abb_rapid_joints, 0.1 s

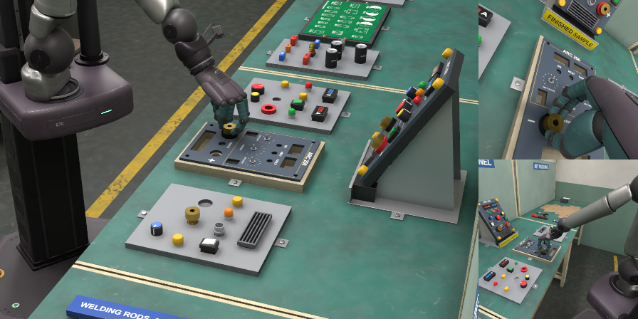R joints -43 14 -16 115 1 15 6, 471 234 49, 0 1 -100, 93 38 0, 19, tips 15 29 124, 24 63 125, 7 64 125, -10 43 56, -22 42 51. Torso joints 520. Base. Camera 1744 -599 870, -71 48 -51, 56 83 0
MoveAbsJ [-43.5,14.3,-16.1,114.8,0.8,14.6,6.3], vmax, fine, tool0;
g_MoveTo 19.2;
Set_thumb [15.4,29.1,123.9];
Set_index [24.2,63.1,124.8];
Set_middle [6.9,63.6,124.9];
Set_ring [-9.9,42.5,56.0];
Set_little [-21.7,41.6,50.7];
Set_torso [519.6];
Set_base [0.0,0.0,0.0];

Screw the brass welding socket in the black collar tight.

MoveAbsJ [-67.5,18.2,-37.6,113.4,-19.3,20.5,46.4], vmax, fine, tool0;
g_MoveTo 4.4;
Set_thumb [20.0,55.9,113.9];
Set_index [21.6,50.0,120.3];
Set_middle [5.9,49.7,119.0];
Set_ring [-9.9,43.1,55.8];
Set_little [-21.0,40.8,51.1];
Set_base [0.0,-0.1,0.0];
